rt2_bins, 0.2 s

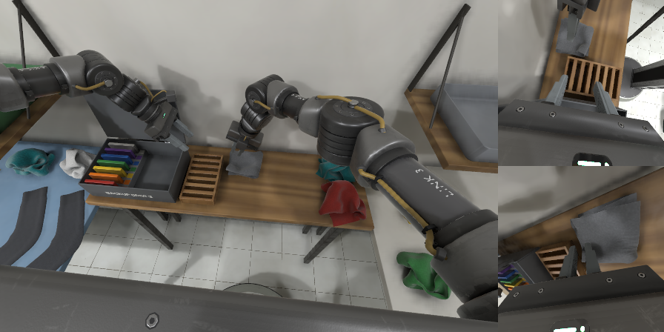R 616 103 71, 7 34 -94, -12 -93 -34, 15. L 571 255 159, 0 -58 -82, -100 0 0, 50. Base. Head 6 54. Camera 123 8 679, 58 6 -81, 10 -99 0

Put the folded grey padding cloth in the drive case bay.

0 126 119 143 128 128 129 219 128 128 128 128 128 128 140 128 128 128 128 128
